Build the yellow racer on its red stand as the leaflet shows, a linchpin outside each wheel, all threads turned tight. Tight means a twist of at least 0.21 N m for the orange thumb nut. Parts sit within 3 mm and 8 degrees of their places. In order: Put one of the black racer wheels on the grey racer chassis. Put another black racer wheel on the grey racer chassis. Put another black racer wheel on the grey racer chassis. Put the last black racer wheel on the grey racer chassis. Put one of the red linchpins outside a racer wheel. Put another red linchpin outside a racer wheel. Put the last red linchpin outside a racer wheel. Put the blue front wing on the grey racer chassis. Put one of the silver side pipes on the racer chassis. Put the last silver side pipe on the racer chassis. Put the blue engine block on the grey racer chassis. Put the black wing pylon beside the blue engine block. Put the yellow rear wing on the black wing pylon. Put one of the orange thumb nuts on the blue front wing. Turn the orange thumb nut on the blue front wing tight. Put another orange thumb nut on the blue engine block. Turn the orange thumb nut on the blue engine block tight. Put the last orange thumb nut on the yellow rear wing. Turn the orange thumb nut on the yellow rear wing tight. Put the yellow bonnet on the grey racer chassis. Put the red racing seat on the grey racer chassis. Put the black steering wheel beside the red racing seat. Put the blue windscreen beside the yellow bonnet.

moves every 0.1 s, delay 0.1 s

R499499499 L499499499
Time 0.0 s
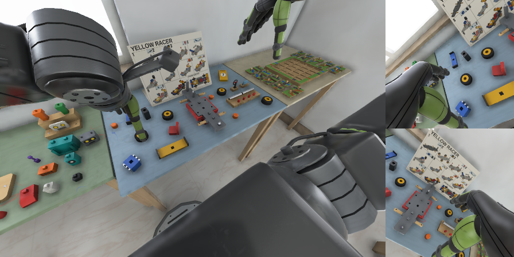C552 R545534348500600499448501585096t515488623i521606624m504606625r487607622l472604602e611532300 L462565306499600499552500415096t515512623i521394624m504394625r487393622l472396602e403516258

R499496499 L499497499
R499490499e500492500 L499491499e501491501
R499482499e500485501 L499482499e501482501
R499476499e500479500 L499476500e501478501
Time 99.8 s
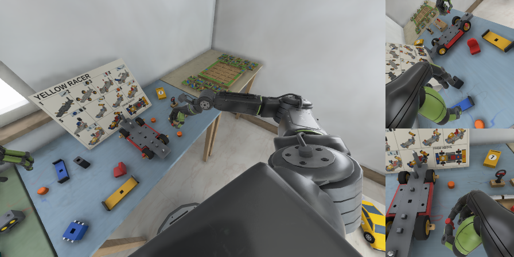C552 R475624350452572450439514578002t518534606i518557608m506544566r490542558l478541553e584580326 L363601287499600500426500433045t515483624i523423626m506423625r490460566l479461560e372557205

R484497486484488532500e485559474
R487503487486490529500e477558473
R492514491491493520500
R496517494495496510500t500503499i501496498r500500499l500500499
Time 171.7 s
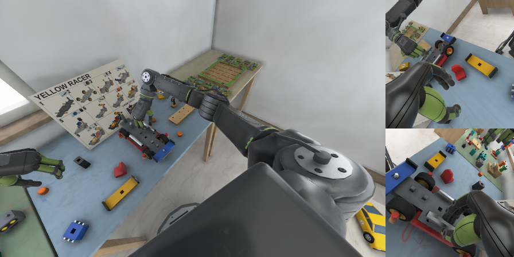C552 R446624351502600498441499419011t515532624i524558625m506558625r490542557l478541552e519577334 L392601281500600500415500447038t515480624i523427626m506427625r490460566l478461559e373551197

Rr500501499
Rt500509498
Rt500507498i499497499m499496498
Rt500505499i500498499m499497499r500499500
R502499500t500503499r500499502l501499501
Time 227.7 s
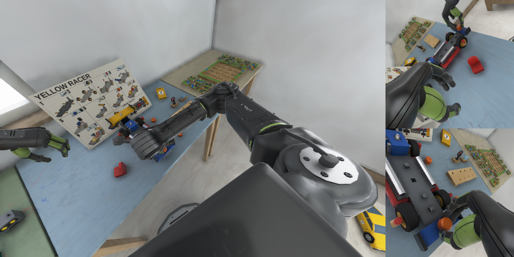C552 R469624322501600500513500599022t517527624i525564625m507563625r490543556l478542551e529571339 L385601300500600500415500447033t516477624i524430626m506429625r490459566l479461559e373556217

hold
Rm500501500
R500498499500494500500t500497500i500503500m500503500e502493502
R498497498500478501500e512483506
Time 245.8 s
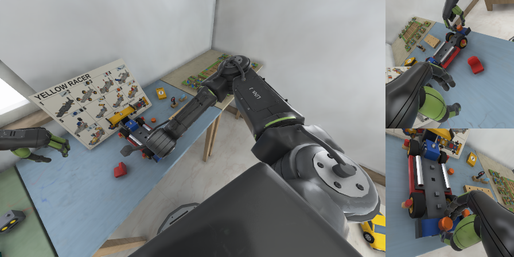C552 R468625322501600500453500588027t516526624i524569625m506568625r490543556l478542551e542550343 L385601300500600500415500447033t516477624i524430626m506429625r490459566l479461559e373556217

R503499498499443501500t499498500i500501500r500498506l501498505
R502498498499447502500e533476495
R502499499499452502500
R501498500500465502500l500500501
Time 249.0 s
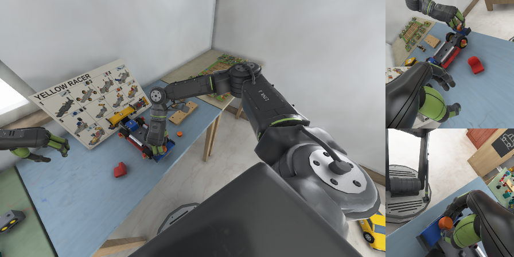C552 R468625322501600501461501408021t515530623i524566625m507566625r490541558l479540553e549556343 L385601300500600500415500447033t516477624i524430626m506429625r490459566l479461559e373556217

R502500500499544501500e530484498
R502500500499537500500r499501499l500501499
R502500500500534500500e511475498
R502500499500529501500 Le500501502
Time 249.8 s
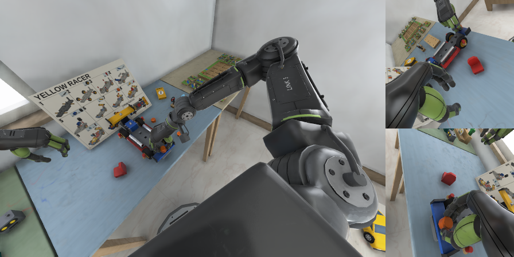C552 R468625322500600500401500487021t515530623i523566625m506566625r490542556l478541551e559542341 L385601300500600500415500447033t516477624i524430626m506429625r490459566l479461559e373556217

R502500497500530499500
R502501497500537499500
R501500498500541499500e487525502
R501500499500548499500e467520503
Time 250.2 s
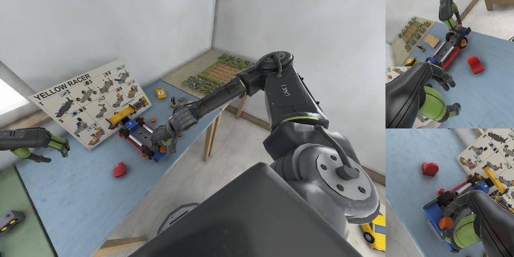C552 R468625322501600500407501536021t515531623i524567625m506566625r490542556l478541551e558553342 L385601300500600500415500447033t516477624i524430626m506429625r490459566l479461559e373556217

R500501499501555499500
R499500500501558499500e443521500
R499499500501557499500
R499499500501551499500e447507493
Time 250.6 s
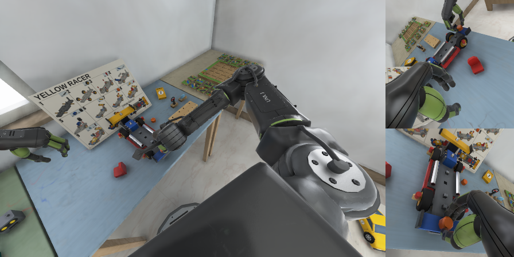C552 R468625322500600499464500593021t515529624i523565625m506565625r490542556l478541551e536562342 L385601300500600500415500447033t516477624i524430626m506429625r490459566l479461559e373556217

R500499500501541499500e456491493
R500499500501523499500
hold
hold
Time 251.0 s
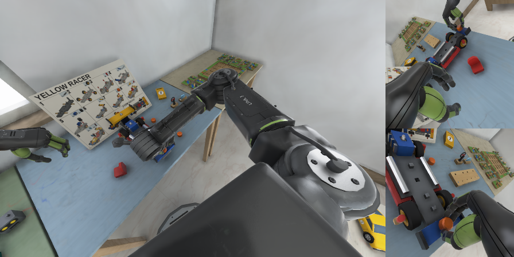C552 R468625321500600500512500599021t514529624i523565625m506565625r490542556l478541551e525561340 L385601300500600500415500447033t516477624i524430626m506429625r490459566l479461559e373556217

hold
hold
hold
Rt502509498i500497500m500497499r500501500
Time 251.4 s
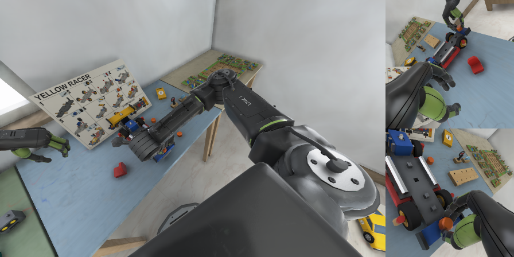C552 R467625321500600500512500599021t515529624i523565625m506565625r490542556l478541551e525561340 L385601300500600500415500447033t516477624i524430626m506429625r490459566l479461559e373556217

Rt501503500i500499500m500499500r500501500
R501499500500496500500t500499500i500501500m500501500r500499500e500491501
R502499500500482500500t500497500i500503500m500503500r500499500e508477504
R502500499500465500500t500497500i500503500m500503500
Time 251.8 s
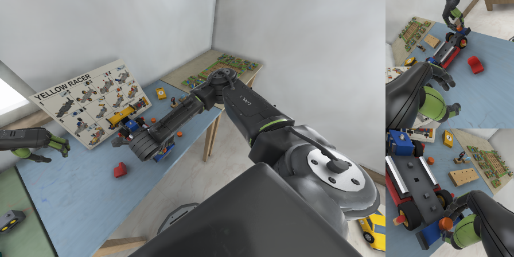C552 R467625321500600500505500600024t514527624i524566625m506566625r490542556l478541551e526556341 L385601300500600500415500447033t516477624i524430626m506429625r490459566l479461559e373556217

R503500499499452500500i500502500
R504499499499445501500t500498500m500502500r500500502l500499501e555485506
R504499499499443501500i500501500m500502500r500500504l500499503e556481502
R503499499499443501500t501498500i500502500r500499503e550479498
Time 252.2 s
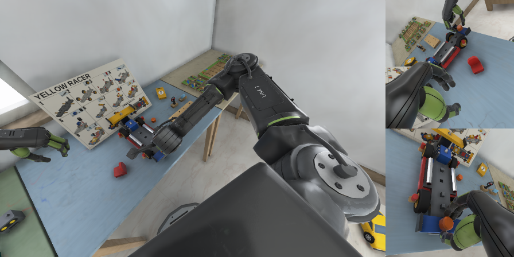C552 R468625322501600500436501577030t514525624i524569625m506569625r490542557l478541552e546548343 L385601300500600500415500447033t516477624i524430626m506429625r490459566l479461559e373556217

R502499499499446502500
R501499499499450502500t500499500r500500502l501500502e515468495
R501499500499463502500r500500503
R500497501500480502500r500500502
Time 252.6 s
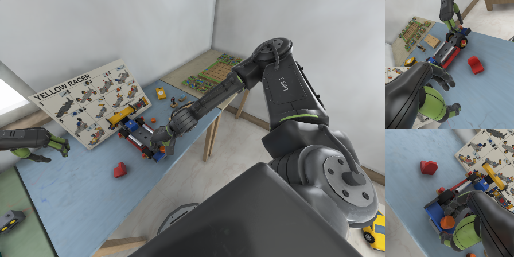C552 R468626322501600500400501509033t515523624i524571625m506571625r490541561l478540555e554536341 L385601300500600499415500447033t516477624i524430626m506429625r490459566l479461559e373556217

R500498500500488501500r500500502l500500502
R501499499499490501500r500500502
R501499500500491500500m501500500r500500502l500500502
R501499500500491500500r500500502e480479494
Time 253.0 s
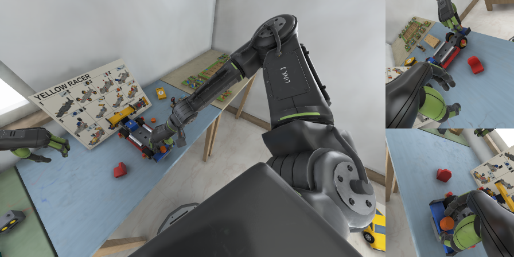C552 R468625322500600500401500489033t515523624i524571625m506571625r490541564l478540557e548527339 L385601300500600499415500447033t516477624i524430626m506429625r490459566l479461559e373556217

R500499502500491500500e487488496
R500499503501491501500r500499501l500499501e500503501
R500500500501490501500e510516505
R501500498500489500500
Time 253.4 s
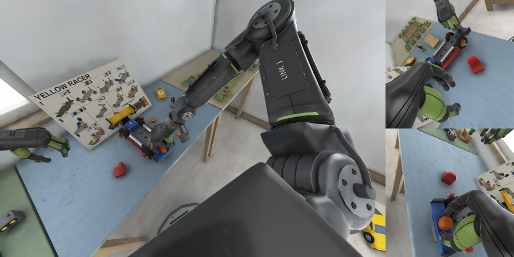C552 R468625322500600500403500475033t515523624i524571625m507571625r490540565l478540559e547527339 L385601300500600500415500447033t516477624i524430626m506429625r490459566l479461559e373556217

R501499499500489500500l501500501
R501499500501488500500e518532506
R501499499501478500500
R501499499501469500500e507550505
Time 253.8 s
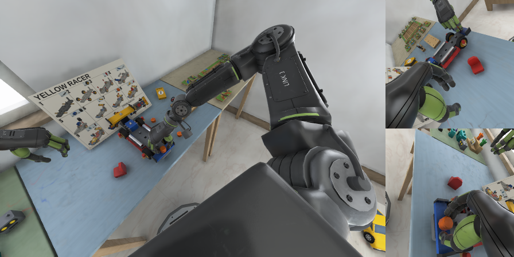C552 R468625322501600501410501456033t515523624i524571625m507571625r490540566l479539560e554542342 L385601300500600500415500447033t516477624i524430626m506429625r490459566l479461559e373556217

R500499500500464501500 Le500503501
R501500502500457500500
R500500499501447500500t500502500i500497500m500497500
R498497499501447501500i500499500m500498500e453505500
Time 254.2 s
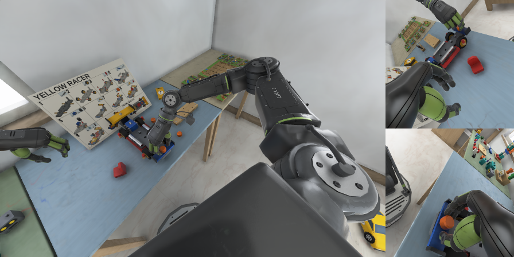C552 R468625322500600500452500412033t515523624i524571625m507571625r490540566l479539560e546556343 L385600300500600499415500447033t516477624i524430626m506429625r490459566l479461559e373555217

R499499499501454500500t501507499i500497500m500496499r500501498l500500498
R500498500501471500500t501512498i499495499m499494498r500500497
Rt501512497i499494499m499494498r500500497l501500497
Rt501510497i499493498m500494498r500500497
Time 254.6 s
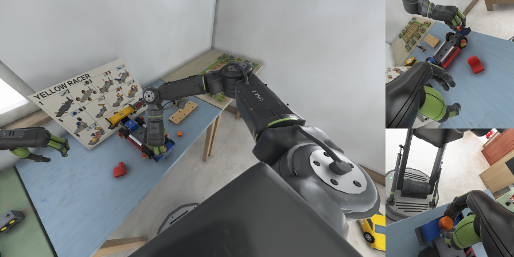C552 R468625322499600500506500400022t516530623i523568625m506567625r490540563l479539558e535557342 L385601300500600500415500447033t516477624i524430626m506429625r490459566l479461559e373556217

Rm500494498r500500497l501501498
R502499500500514499500t500509498r500500497l500500498
R502499500500533500500i500494499r500500497l500500498e529498502
R502499500500547500500t501510498l500500498 Le500500503
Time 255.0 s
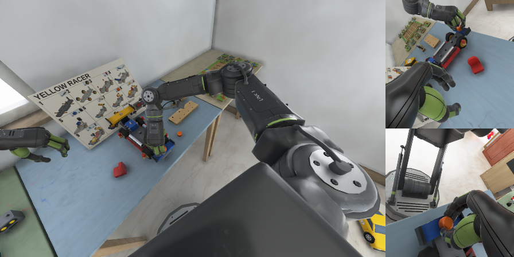C552 R468625322500600500490500400021t515530623i523567625m506566624r490540560l479540555e541557343 L385601300500600500415500447033t516477624i524430626m506429625r490459566l479461559e373555217

R502500500500554500500t502511497m500494498r500501498l500501498e544490500
R502500499499550501500
R502498499499540501500e527484498
R501499499499535501500i499494498m500493498r500501498l500501498e514476498 Le500504502
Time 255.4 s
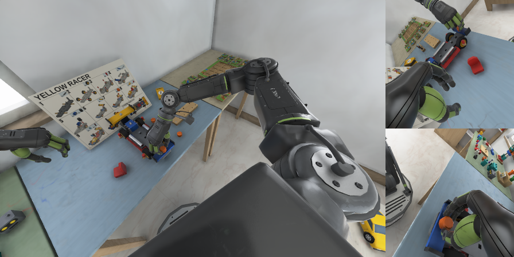C552 R468626322501600500426501433021t514530623i524566625m506566625r490541558l478541553e556552342 L385601300500600500415500447033t516477624i524430626m506429625r490459566l479461559e373556217

R501499499500532501500
R502499499500527500500e500472498
R502499498499523500500i499494499r499502499
R502499497499521500500
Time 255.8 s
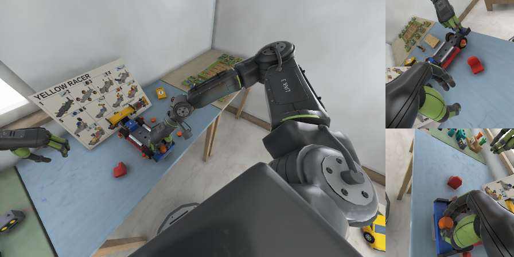C552 R468626322500600501404501472021t515530623i524567625m506566625r490542556l478542551e557540341 L385601300500600500415500447033t516477624i524430626m506429625r490459566l479461559e373556217

R502499497499521500500e505503500
R502500497499522499500
R501500497500528499500
R501500498500536499500
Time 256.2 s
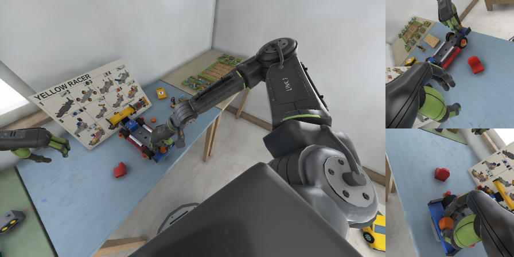C552 R468626322500600500400500506021t514531623i524566625m506566625r490543555l478542551e559546341 L385601300500600499415500447033t516477624i524430626m506429625r490459566l479461559e373556217

R501500498500541499500t504511497e488526503 Le500500502
R500500499500548499500
R500500499500555499500e454521503
R499500499501558499500
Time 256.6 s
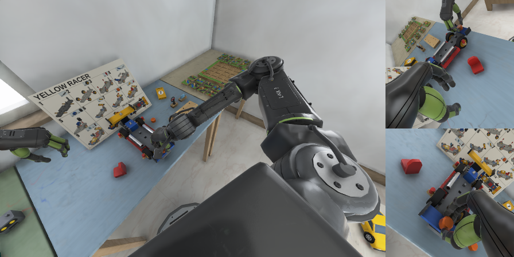C552 R468625322500600500426500567021t515530623i524566625m506566625r490543555l478542551e548556343 L385601300500600499415500447033t516477624i524430626m506429625r490459566l479461559e373556217

R498499500501558499500e439522494
R499499500501552499500e448516492
R500499500501542498500t502510498i499496499m500496499e457501492
R500498500501525499500t501504500i500499500m500499500e472494494
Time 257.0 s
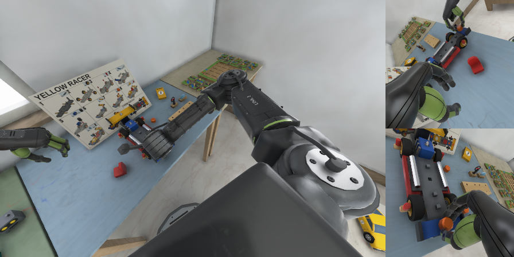C552 R467625321499600500498500600021t515529624i524565625m506565625r490543555l478542551e527562341 L385601300500600500415500447033t516477624i524430626m506429625r490459566l479461559e373556217

R501498500500506499500t501499500i500502500m500501500
R502499500499484499500t501497500i500504500m500503500e506479503
R503499500499466499500i500504500m500503500
R503499499500453500500m500503500
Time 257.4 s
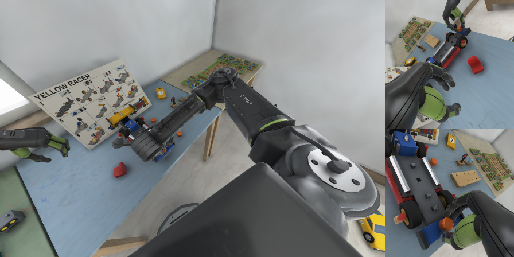C552 R467625321500600501493499600027t515526624i524568625m506567625r490543555l478542551e529555342 L385601300500600500415500447033t516477624i524430626m506429625r490459566l479461559e373556217

R504500499499446500500
R504500499499443500500t500499500i500501500r500498504l500499503e557482503
R503499499499442501500t500498500m500501500e551479498
R502499499499446502500r500498507l501498506
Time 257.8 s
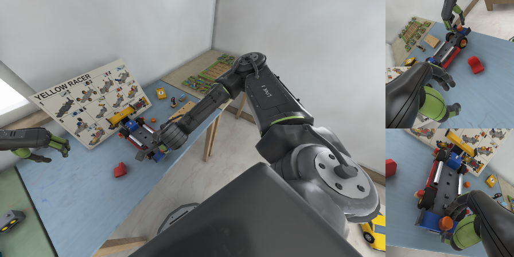C552 R468625322501600500422501563030t515525624i524570625m506570625r490542558l478541552e551547343 L385601300500600499415500447033t516477624i524430626m506429625r490459566l479461559e373556217

R502499499499451502500e518471495
R501498500499462502500r500500504l501499504
R500497501500477502500r500500502
R500498500500487501500
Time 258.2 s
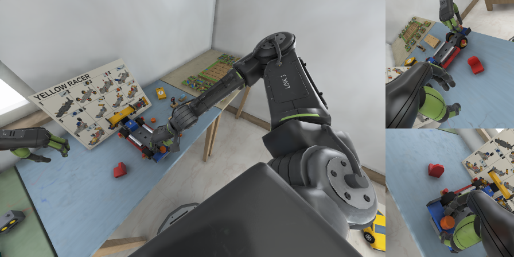C552 R468625322500600500400500502032t515524624i524570625m506571625r490541564l479539558e554535341 L385601300500600499415500447033t516477624i524430626m506429625r490459566l479461559e373556217

R501499500500490500500t500499500r500500501
R501499500500491500500
R501499500499490500500e480478494
R501499501500490500500e484484495
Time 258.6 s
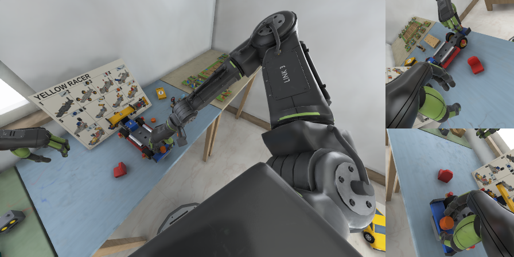C552 R468625322500600500401500486033t515523624i524570625m506571625r490541565l479539559e547526339 L385601300500600500415500447033t516477624i524430626m506429625r490459566l479461559e373556217

R500499503502491501500e497500500
R500500501501491501500e509515505
R501500498500490500500
R501499499500489500500
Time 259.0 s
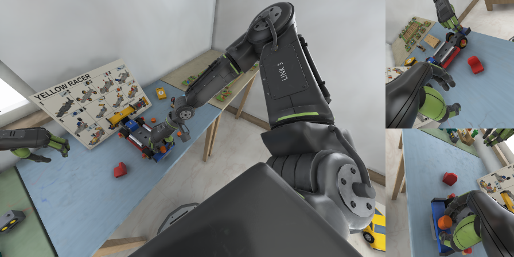C552 R468626322500600500404500471033t515523624i524571625m506571625r490541565l479539559e549530340 L385601300500600500415500447033t516477624i524430626m506429625r490459566l479461559e373556217

R501499500500486500500r500500501l500500501
R501500500501476500500e509533505
R501500499501467501500
R500499499500462501500
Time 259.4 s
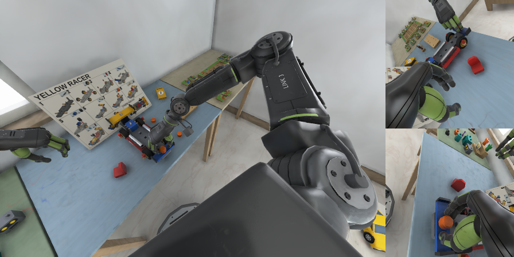C552 R468625322500600501417501444033t515523624i524571625m506571625r490541566l478539559e553544342 L385601300500600499415500447033t516477624i524430626m506429625r490459566l479461559e373556217

R500499500501454500500e472520503
R500500500501447500500t500503500i500497500m500497500
R500499499501448500500i500498500m500498500e455510500
R500499499501457500500t501508499i499496499m500496499r500500497l501500498
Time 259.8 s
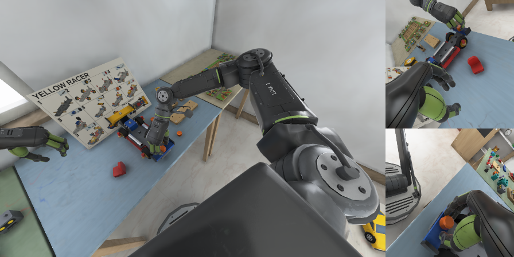C552 R468624322499600500475500403030t515524624i524569625m506569625r490541566l478539560e539550343 L385600300500600499415500447033t516477624i524430626m506429625r490459566l479461559e373555217

R500499500501475499500t501511498i499495499m500495498
R502500500t501510498r500500497l501500497
R502499501501499500500t500510498i500493499m500494499r500500497
R502499500500503500500l501500497
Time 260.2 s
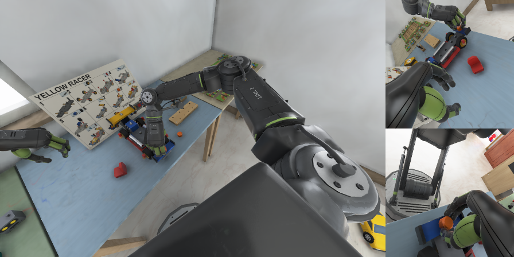C552 R468625322500600500506500400022t516530623i523567625m506567624r490541563l479539557e533552342 L385602300500600500415500447033t516477624i524430626m506429625r490459566l479461559e373556217

R502499500500518500500t500510497i499492498m500493498r500500497e514497502
R502500500500535500500t501511497m500493498l500500498
R502500500500548501500t502512497r500501497l500500498e541492502 Le500501502
R502500500500555501500l500501498
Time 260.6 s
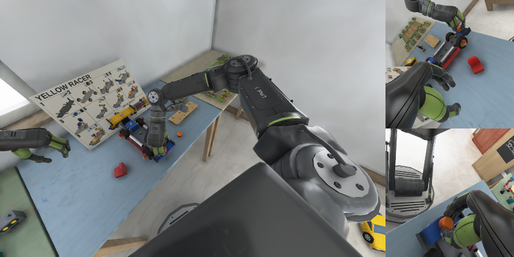C552 R468626322500600500470501405021t515530624i523566625m507566625r490540559l479539554e545551343 L385602300500600500415500447033t516477624i524430626m506429625r490459566l479461559e373556217

R502500500499549501500e533484498
R502499500499540501500m499493498r500501498l500501499 Le500501503
R501500500499537500500e504467495
R501500500499529500500
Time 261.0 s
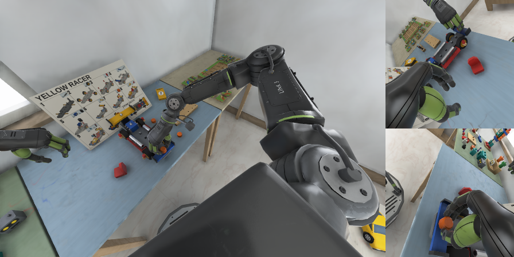C552 R468625322500600500415500447021t515530624i523566625m506566625r490542557l479540552e553539342 L385601300500600499415500447033t516477624i524430626m506429625r490459566l479461559e373556217

R501499500500518500500r500501499l500501499
R501499500500513500500
R501500500500512500500e482473494
R502500498499510500500e486481495
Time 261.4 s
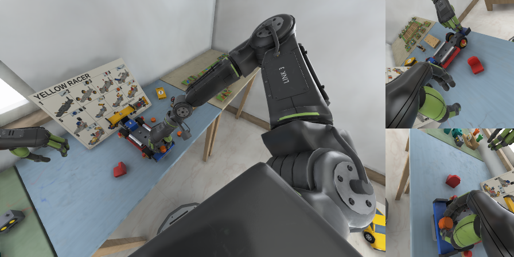C552 R468625322500600500404500473021t516530624i523566625m506565625r490543556l478541551e547526339 L385601300500600500415500447033t516477624i524430626m506429625r490459566l479461559e373555217

R503500497499510500500
R502500497499511499500
R502500499500512500500
R502500499500511500500
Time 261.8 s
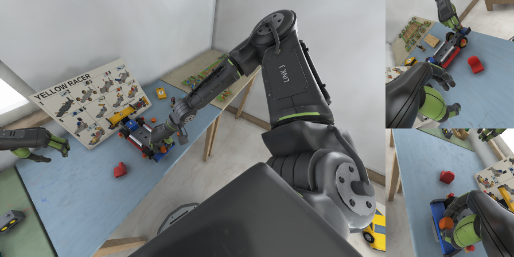C552 R468625322500600500401500489021t514530624i523566625m506566625r490543556l478541551e553533340 L385601300500600499415500447033t516477624i524430626m506429625r490459566l479461559e373556217

R502500499500511500500
R502500498500516499500e508522502
R502501498500529498500
R502501498500541499500e497532504
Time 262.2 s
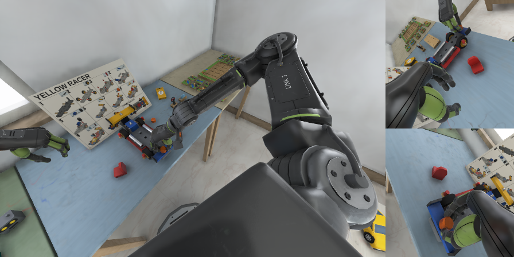C552 R468625322501600500401501513021t514530624i523566625m506566625r490543556l478541551e557544342 L385601300500600500415500447033t516477624i524430626m506429625r490459566l479461559e373556217

R501500499500549499500
R500500499501555499500e459524504 Le500500502
R500500500501558499500
R500500500501558499500e440515496
